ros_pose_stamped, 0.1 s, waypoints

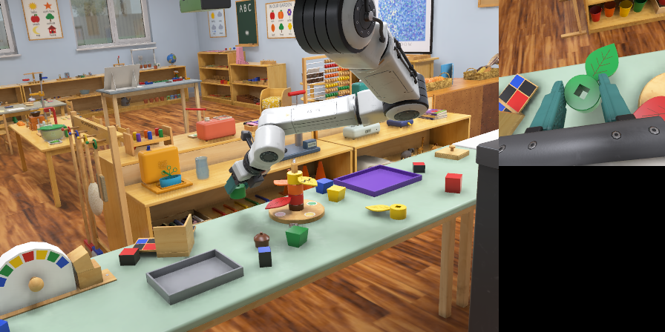R 837 -32 927, 75 9 -66, 12 -99 0, 44. Base. Camera -353 521 1368, 86 -43 -28, -47 -88 -7
pose: {position: {x: 0.8375, y: -0.0318, z: 0.9271}, orientation: {x: -0.908, y: -0.057, z: -0.414, w: 0.024}}
gripper: {position: 0.0444}
base: {forward: 0.0000, left: 0.0000, turn_left: 0.000}

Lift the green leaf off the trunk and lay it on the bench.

pose: {position: {x: 0.8379, y: -0.0139, z: 0.8691}, orientation: {x: -0.905, y: -0.097, z: -0.412, w: 0.041}}
gripper: {position: 0.0345}
base: {forward: -0.0001, left: 0.0000, turn_left: 0.001}
